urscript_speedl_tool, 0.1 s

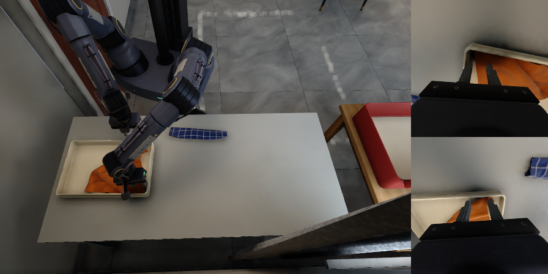R -308 879 504, 0 100 0, 100 0 5, 40. L -262 939 296, 10 99 2, -99 10 -9, 33. Base. Camera 986, 1 88 48, 100 -1 0

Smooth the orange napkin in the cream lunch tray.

speedl(in_tool([0.000, 0.000, 0.000, 0.00, 0.00, 0.00]), a=5) # right
rq_move(163) # right
speedl(in_tool([0.000, 0.012, 0.070, 0.03, 0.01, -0.02]), a=5) # left
rq_move(180) # left
set_base([0.000, 0.000, 0.00])
